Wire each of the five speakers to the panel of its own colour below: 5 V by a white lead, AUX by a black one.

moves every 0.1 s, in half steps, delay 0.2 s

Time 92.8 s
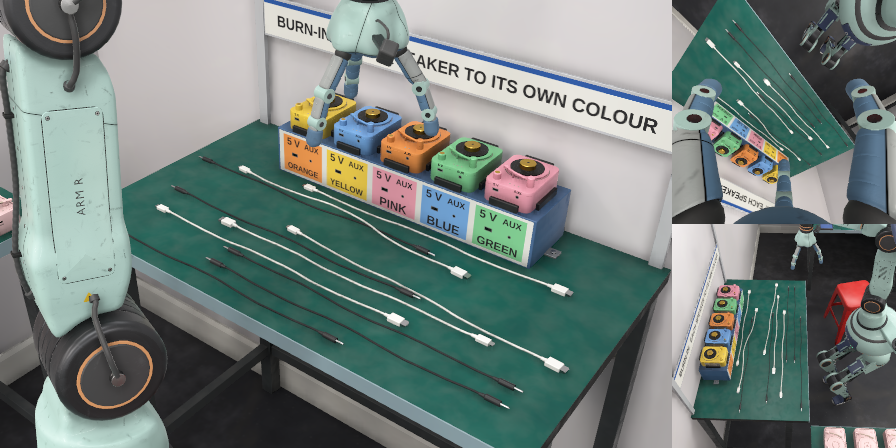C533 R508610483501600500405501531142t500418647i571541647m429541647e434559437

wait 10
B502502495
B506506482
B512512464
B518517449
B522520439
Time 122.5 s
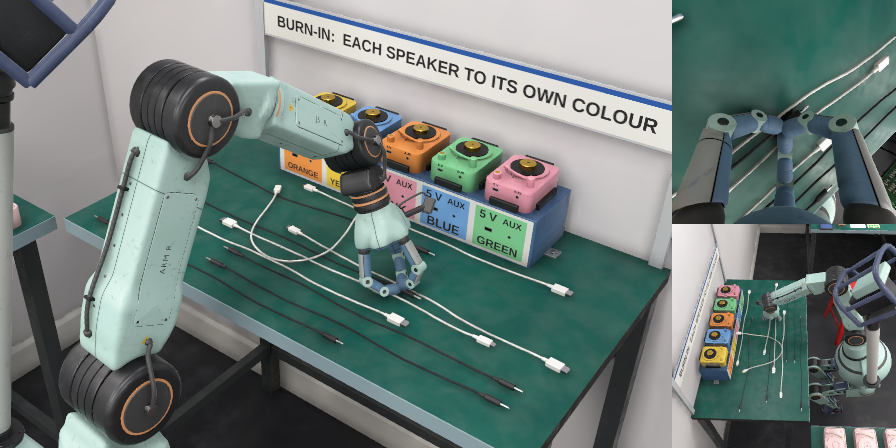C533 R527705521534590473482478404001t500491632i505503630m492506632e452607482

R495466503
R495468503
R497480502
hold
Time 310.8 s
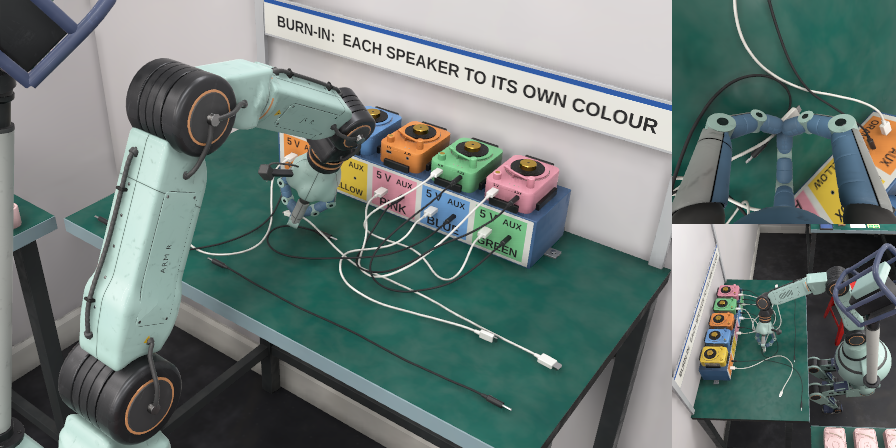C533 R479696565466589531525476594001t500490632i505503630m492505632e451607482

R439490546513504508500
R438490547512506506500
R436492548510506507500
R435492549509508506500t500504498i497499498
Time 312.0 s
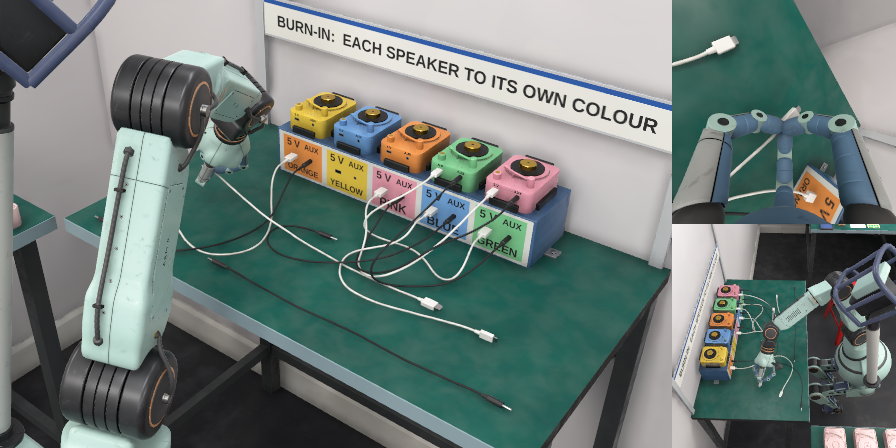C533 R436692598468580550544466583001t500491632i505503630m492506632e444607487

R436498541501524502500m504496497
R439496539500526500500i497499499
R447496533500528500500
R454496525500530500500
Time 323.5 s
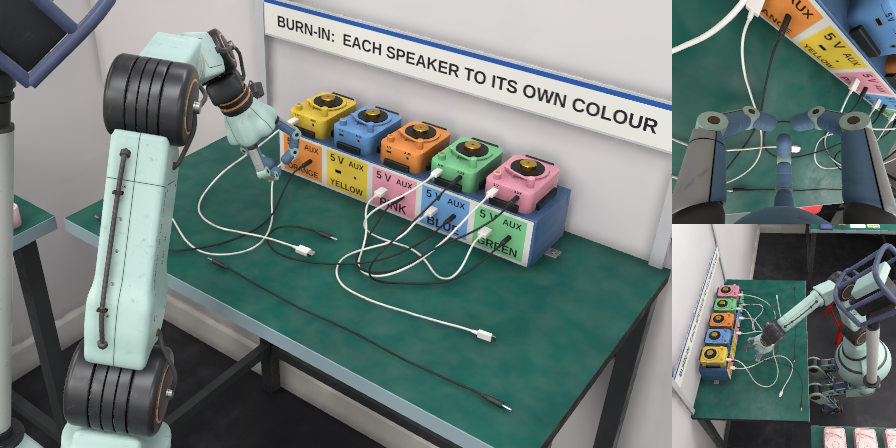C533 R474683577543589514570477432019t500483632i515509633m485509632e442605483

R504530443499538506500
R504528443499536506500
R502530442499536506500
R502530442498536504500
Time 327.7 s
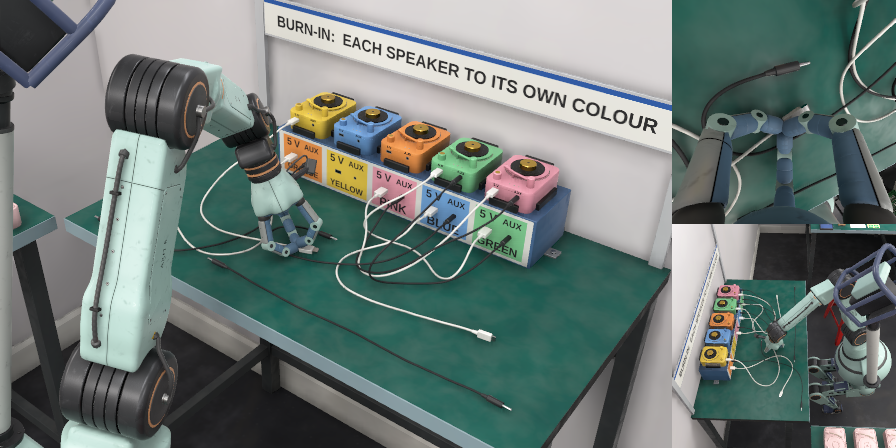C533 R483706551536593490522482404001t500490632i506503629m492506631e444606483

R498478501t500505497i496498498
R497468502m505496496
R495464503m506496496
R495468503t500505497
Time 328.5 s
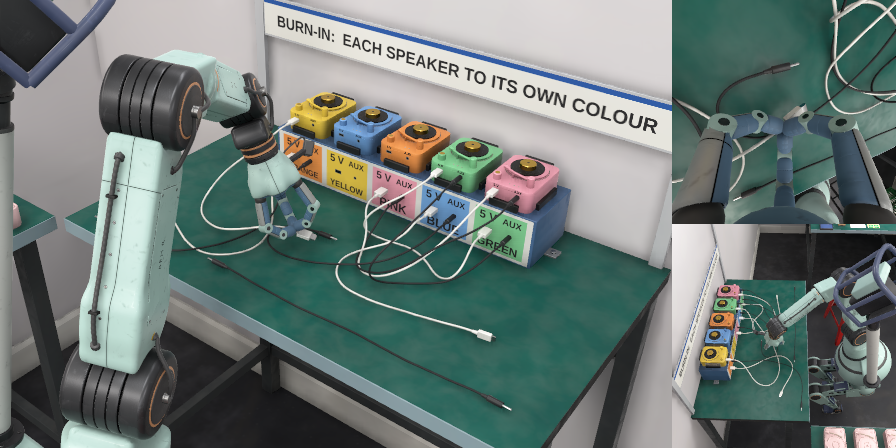C533 R482697552536593490522482404001t500491632i505503630m492506632e444604479

hold
R500498503496494498500
R499496508495486496500
R497494512495476494500
R498492514496468491500
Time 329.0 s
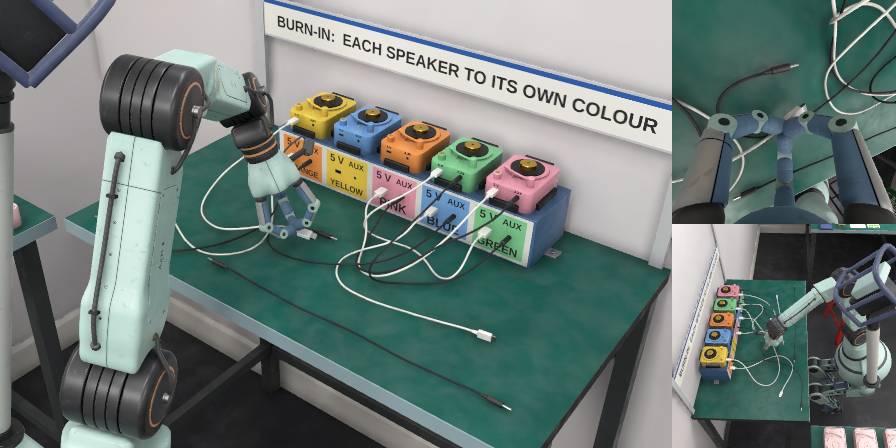C533 R482697552537592490524480405001t500491632i505503630m492506632e444605480

R497492517493466490500
R498492518492466489500
R498492518493464490500
R498490518493464490500
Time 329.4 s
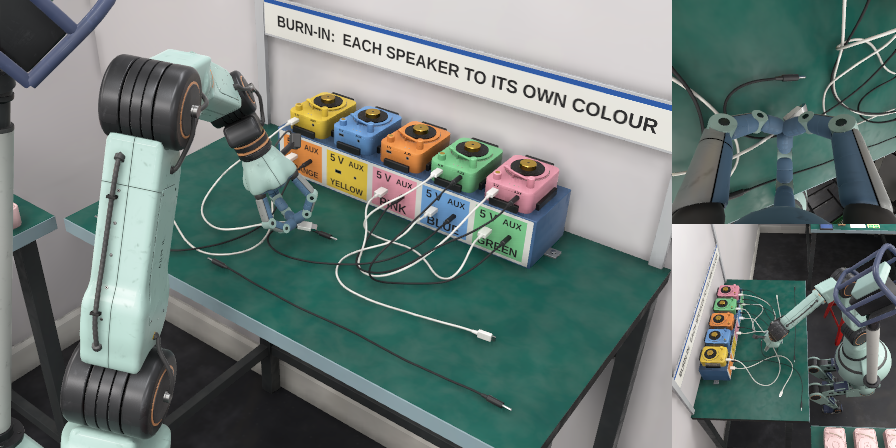C533 R482695556545589495544473414001t500491632i505503630m492506632e443604480

R497490517495464489500
R497492517495464489500
R498492518493464490500
R501494522493464490500
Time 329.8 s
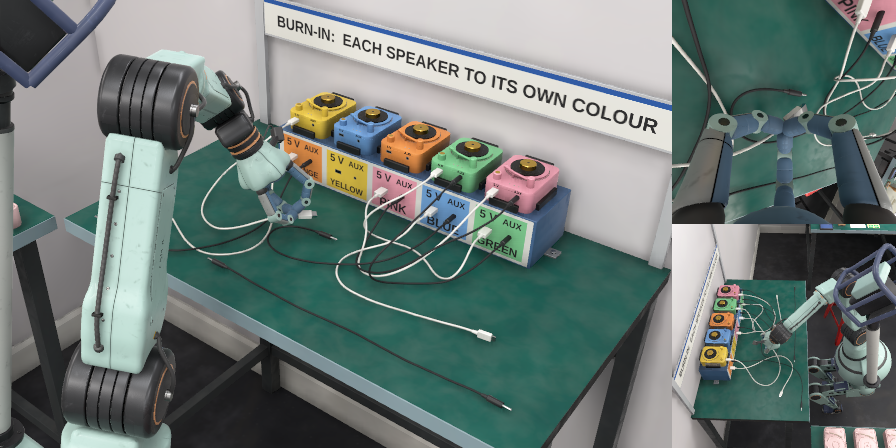C533 R481693560552585504563465431001t500491632i505503630m492506632e442604478

R503496525494464492500
R507496527497464495500
R509496530499462496500
R509498533499462496500
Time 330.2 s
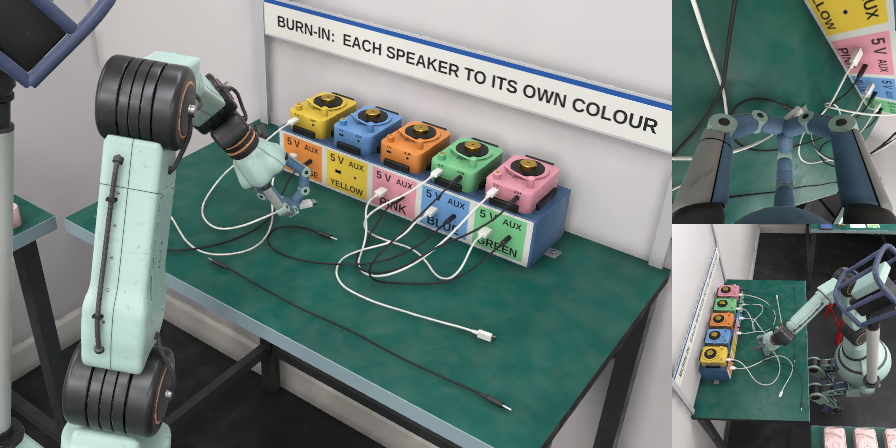C533 R482691566555582515576457452001t500491632i505503630m492506632e442603477

R511498536499462498500
R515500538500462500500
R516500540502462499500
R518502542502464499500
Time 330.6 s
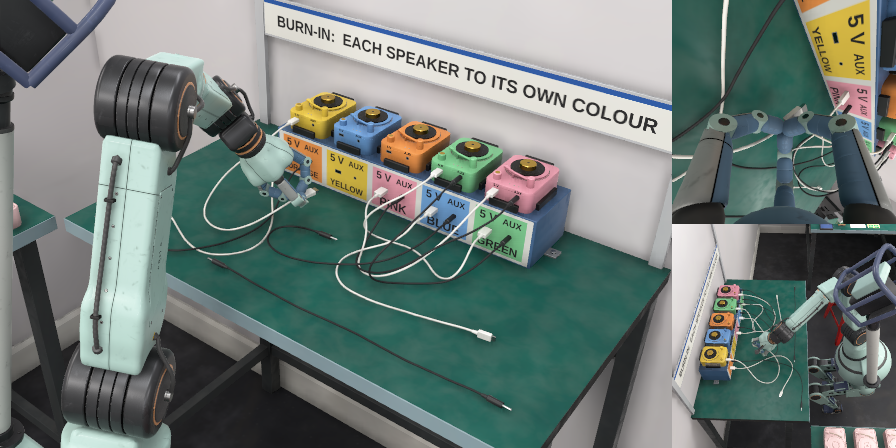C533 R484691573551581529586455476001t500491632i505503630m492506632e443603477

R522514544506472498500
R527522545509480496500
R526518540509488496500
R522512531508496497500
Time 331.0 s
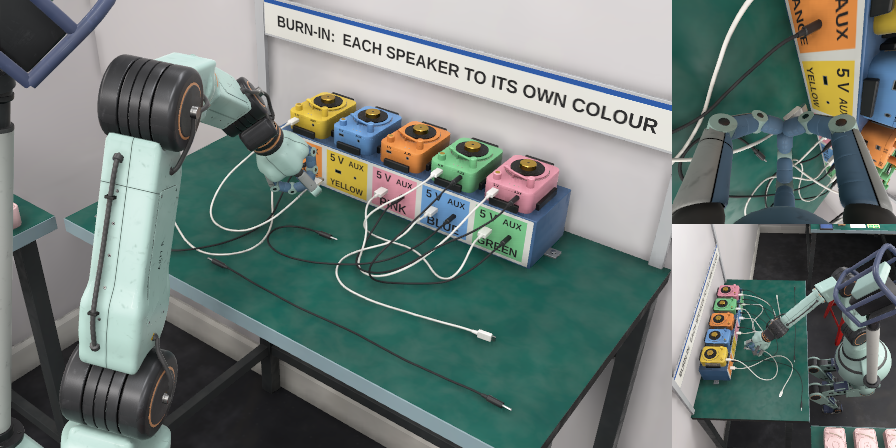C533 R489693583544579542588454495001t500491632i505503630m492506632e444605481

R513506518
hold
hold
hold
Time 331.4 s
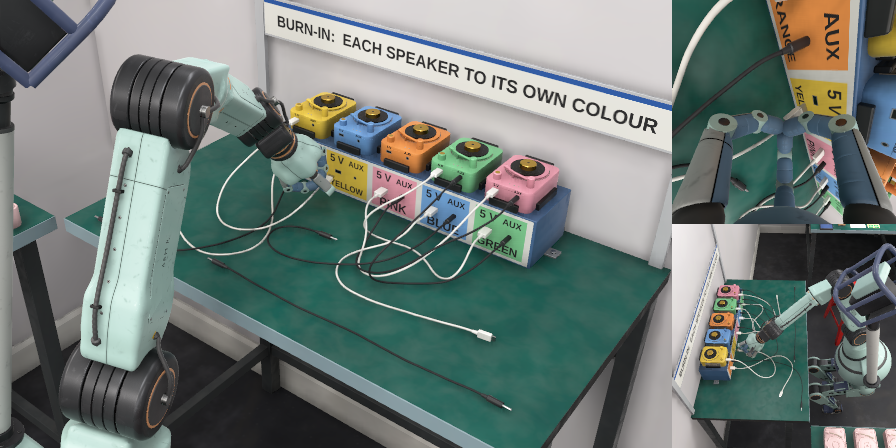C533 R492695589544577547588452497001t500491632i505503630m492506632e446607485

R505498504
R509498509
R510498510
R507500510
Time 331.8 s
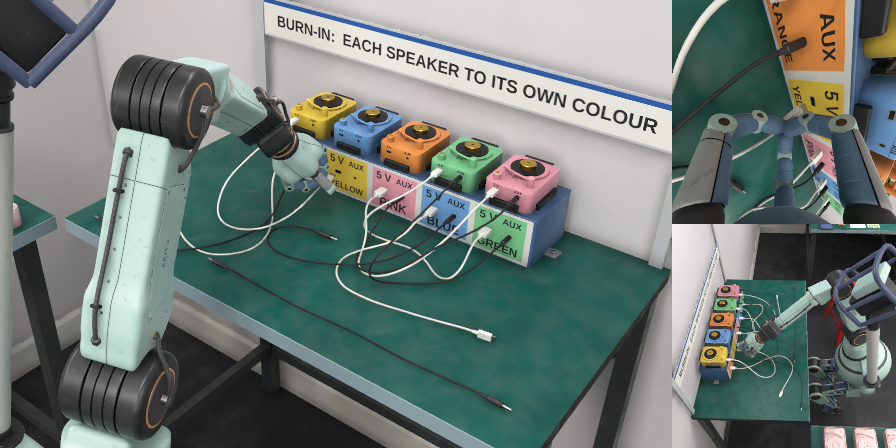C533 R493695590544577547588452496001t500491632i505503630m492506632e446607485

R506500508
R505500506
R503500505
R502500503
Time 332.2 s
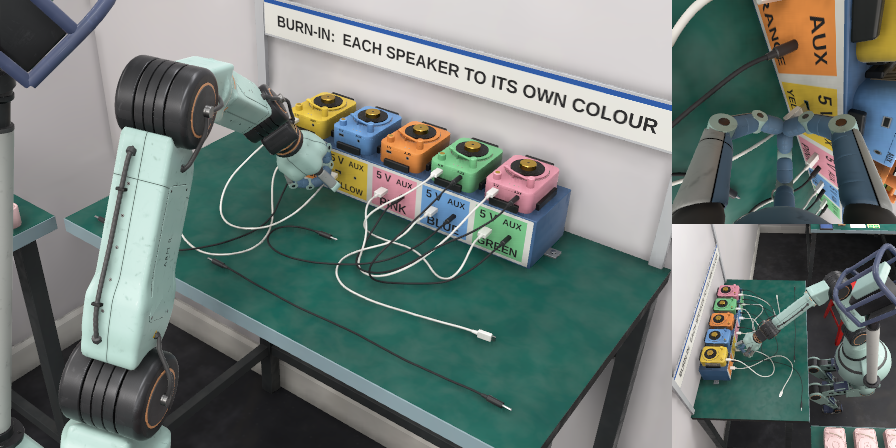C533 R495695591544577547588452496001t500491632i505503630m492506632e446608487

R501500504500504500500
R501498504500510500500
R499498506500510500500
R499500506499510498500
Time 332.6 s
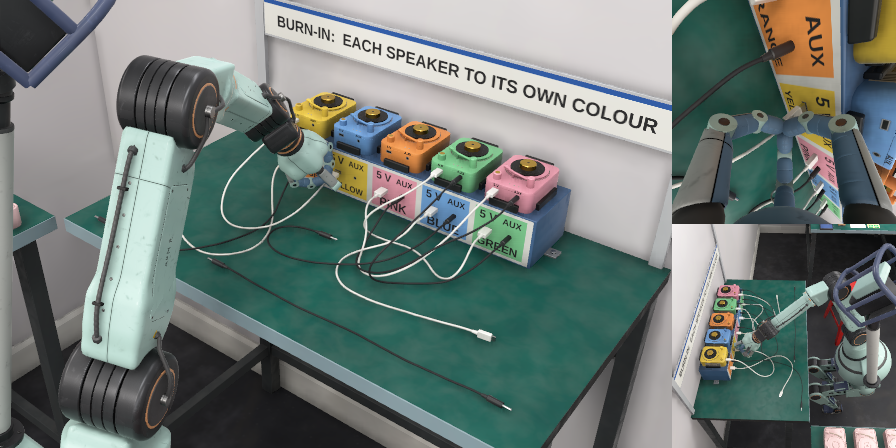C533 R495695592545577545588452494000t500491632i505503630m492506632e447608488

R499502506499510498500
R499502506500506500500
R501500504
hold
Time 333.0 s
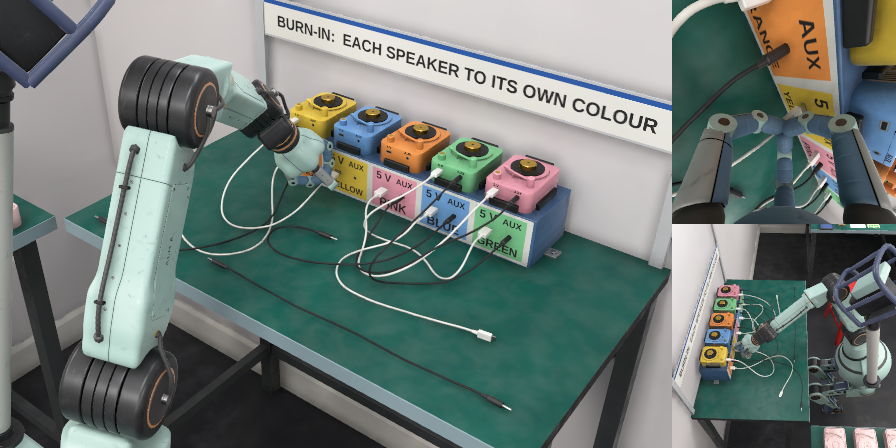C533 R495695593548577542587452488000t500491632i505503630m492506632e446609490

hold
Rt500508495i491495494m510493492
R503500505t500512491i487492488m515490486
R506500508i486492488m516490486
R508500511t500513491
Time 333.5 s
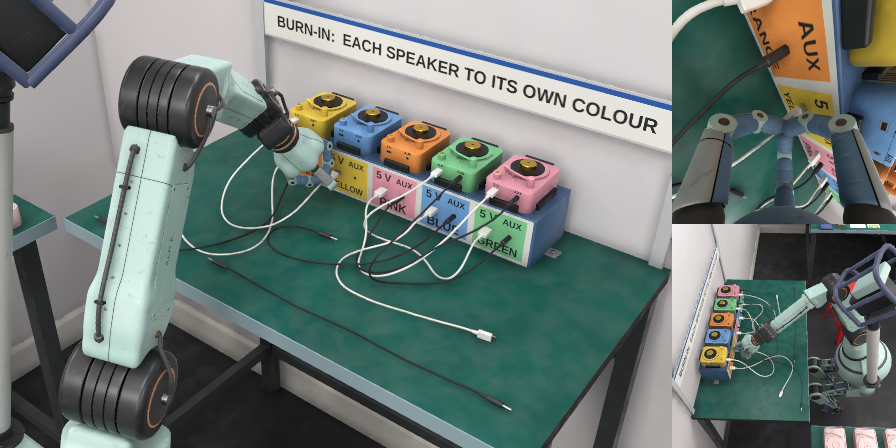C533 R495695593548577542587452488000t500491632i505503630m492505632e446609490

R510500515
R513502515
R516502518
R516502518
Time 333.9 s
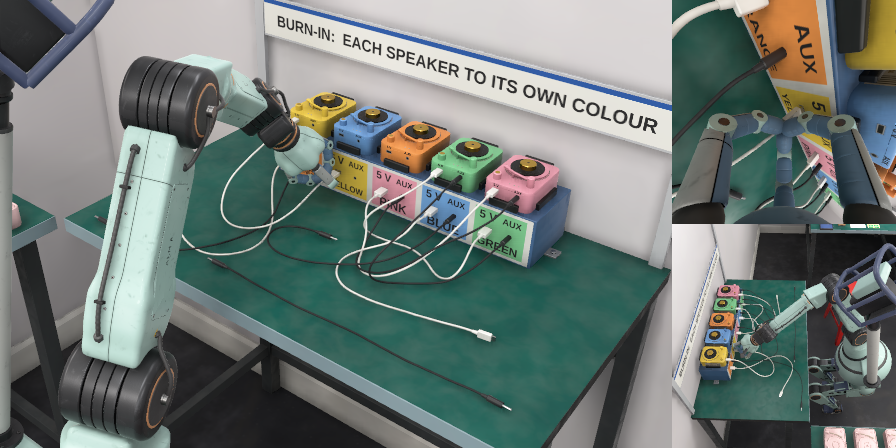C533 R495695594548577542587452488000t500491632i505503630m491505632e447610491

R512504513
hold
hold
R506502508t500511493i490494492m514493489
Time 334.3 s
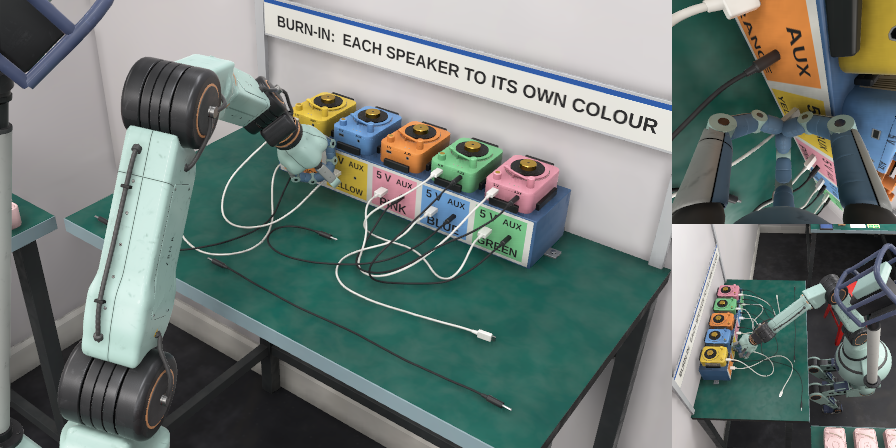C533 R496694595548577542587452488000t500491632i504503630m491504632e447610492

R501502502t500509495i492495494m511494492
R498502497t500507496i494496496m510495493
R495502494500502500500t500506496i495497496m508496494
Rt500506497i496497497m507496495
Rt500505497
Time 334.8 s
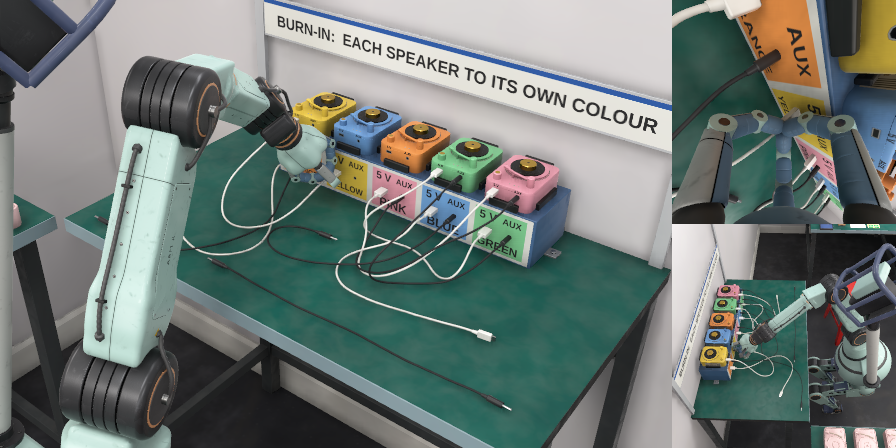C533 R496694594548577542587452488000t500491632i505503631m491505632e447609491

Ri496497497
Ri497497498m506496496
R498502497t500504497m505496496
R497502495t500502498i499499499m503497497
R494500492t500497500i504501501m499500499
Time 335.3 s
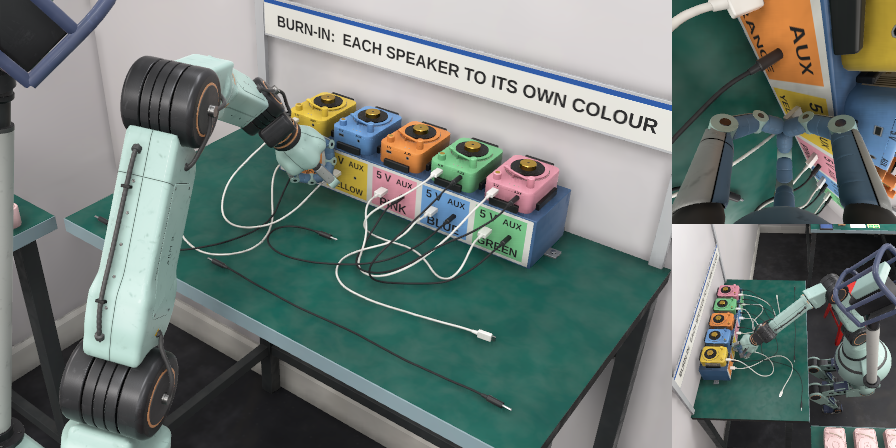C533 R495694594549577542587452488000t500492633i505504631m492505633e447609491

R491490487t500493500i508504501m494503500
R487478482498500501500m495503501
R480464472492500506500t500493500i507504501m494503501
R472458461485500510500t500496500
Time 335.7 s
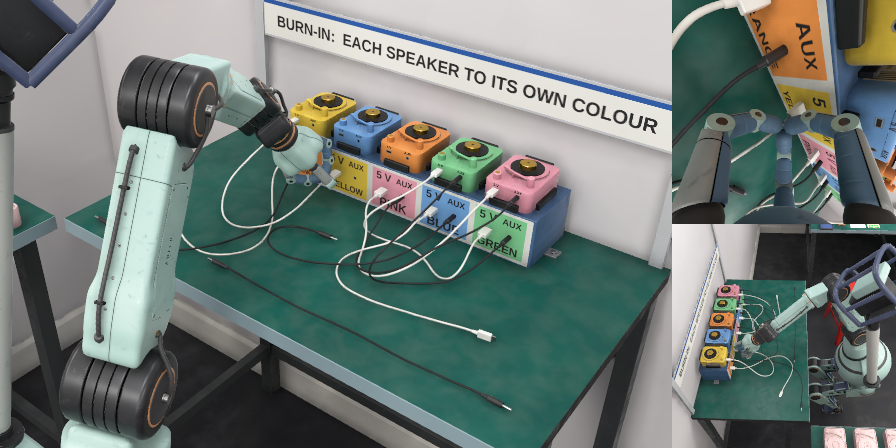C533 R493692591548577541587452488010t500486632i511506632m488507632e446608488

R467470455487488512500t500498500
R469488453491472514500m499501500
R473496455495466513500
R475500459497464512500
